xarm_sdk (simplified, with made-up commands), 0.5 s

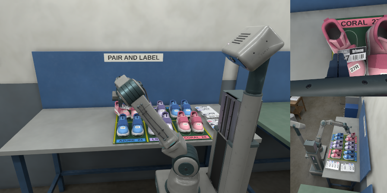R 362 -546 94, 9 -50 -86, -100 -6 -7, 0. Base. Camera 304 646 585, -9 -94 -34, -100 9 1
arm.set_servo_cartesian([362.4, -546.5, 93.9, -175.6, -30.4, -88.7])
arm.set_gripper_position(0)
base.move(0.0, 0.0, 0.0)

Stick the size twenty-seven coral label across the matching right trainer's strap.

arm.set_servo_cartesian([363.4, -533.3, 116.2, -198.9, -30.3, -90.1])
